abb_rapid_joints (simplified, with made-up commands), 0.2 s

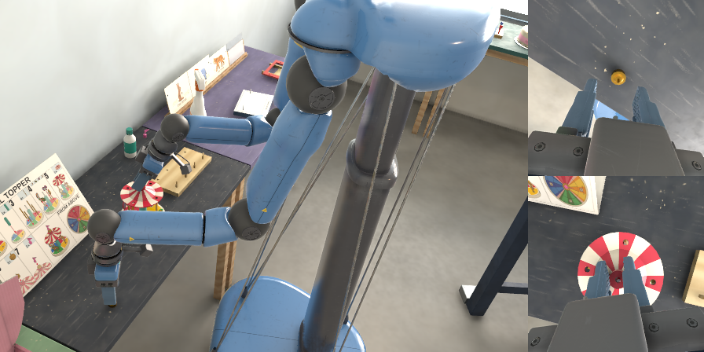R joints -29 1 102 -10 -79 25, 497 -33 141, 44 4 -90, 7 -100 -2, 20. L joints 11 8 83 0 -92 0, 481 291 62, 0 0 -100, 18 -98 0, 46. Torso joints 721. Base. Camera 162 1113 1141, -1 -78 -62, -99 -8 12
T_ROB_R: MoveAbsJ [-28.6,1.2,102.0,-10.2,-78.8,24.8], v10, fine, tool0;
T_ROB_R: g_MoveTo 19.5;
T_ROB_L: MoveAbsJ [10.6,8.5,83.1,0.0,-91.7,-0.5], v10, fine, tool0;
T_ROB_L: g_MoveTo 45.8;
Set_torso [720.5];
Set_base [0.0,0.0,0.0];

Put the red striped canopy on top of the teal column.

T_ROB_R: MoveAbsJ [-28.7,1.0,102.1,-10.4,-78.5,25.0], v10, fine, tool0;
T_ROB_R: g_MoveTo 10.1;
Set_base [-0.1,0.0,0.0];
